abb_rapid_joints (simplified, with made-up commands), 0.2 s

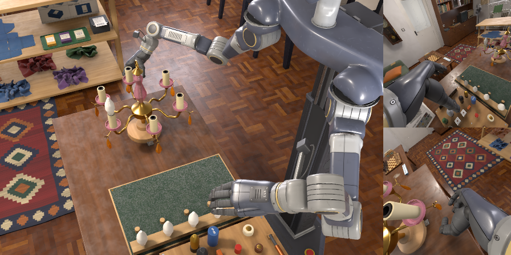R joints 82 50 -37 45 67 -77 11, 425 -597 94, 32 71 -63, 61 -66 -43, 21, tips 17 22 106, 17 72 108, 7 44 73, -10 41 64, -22 40 56. L joints 50 71 -19 79 84 -111 -7, 486 308 432, -7 -41 -91, -85 50 -16, 96, tips 15 12 123, 21 -106 124, 4 -106 125, -13 -107 122, -28 -104 102. Torso joints 647. Base. Camera 830 738 1217, -32 -62 -72, -89 45 0
T_ROB_R: MoveAbsJ [81.5,49.7,-37.3,45.1,66.8,-76.6,10.8], v10, fine, tool0;
T_ROB_R: g_MoveTo 21.1;
T_ROB_R: Set_thumb [16.5,21.8,106.2];
T_ROB_R: Set_index [16.7,72.1,107.9];
T_ROB_R: Set_middle [6.5,43.7,72.6];
T_ROB_R: Set_ring [-10.2,40.6,63.9];
T_ROB_R: Set_little [-21.9,40.4,55.9];
T_ROB_L: MoveAbsJ [50.2,70.5,-19.0,79.2,84.1,-111.1,-6.5], v10, fine, tool0;
T_ROB_L: g_MoveTo 96.0;
T_ROB_L: Set_thumb [15.1,12.0,123.1];
T_ROB_L: Set_index [21.1,-105.7,124.2];
T_ROB_L: Set_middle [4.0,-106.2,125.3];
T_ROB_L: Set_ring [-12.5,-106.9,121.5];
T_ROB_L: Set_little [-28.1,-104.4,102.2];
Set_torso [647.5];
Set_base [0.0,0.0,0.0];

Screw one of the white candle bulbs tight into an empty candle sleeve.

T_ROB_R: MoveAbsJ [81.6,49.7,-37.2,45.1,66.8,-76.7,10.8], v10, fine, tool0;
T_ROB_R: g_MoveTo 21.3;
T_ROB_R: Set_thumb [15.8,21.5,106.2];
T_ROB_R: Set_index [16.3,71.9,107.8];
T_ROB_R: Set_middle [6.5,43.7,73.4];
T_ROB_R: Set_ring [-10.2,40.2,65.1];
T_ROB_R: Set_little [-21.7,40.5,56.6];
Set_base [-0.2,0.2,0.0];
